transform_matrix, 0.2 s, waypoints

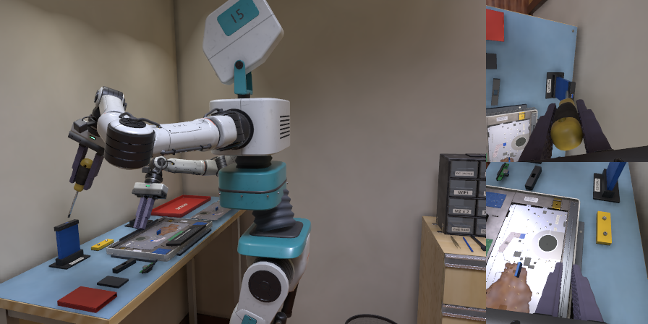R 478 36 42, 1 57 -82, 100 -2 0, 16. L 462 323 267, 50 -5 -87, 85 22 48, 33. Base. Camera -278 1112 449, 30 -94 -14, -95 -30 -2
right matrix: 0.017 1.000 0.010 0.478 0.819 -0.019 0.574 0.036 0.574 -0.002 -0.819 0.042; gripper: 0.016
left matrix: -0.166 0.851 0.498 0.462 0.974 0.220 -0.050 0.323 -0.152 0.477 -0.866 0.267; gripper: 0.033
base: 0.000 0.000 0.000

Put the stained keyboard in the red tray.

right matrix: 0.017 1.000 0.011 0.478 0.818 -0.020 0.574 0.036 0.574 -0.001 -0.819 0.052
left matrix: -0.166 0.851 0.499 0.462 0.974 0.220 -0.050 0.323 -0.152 0.477 -0.865 0.267; gripper: 0.023
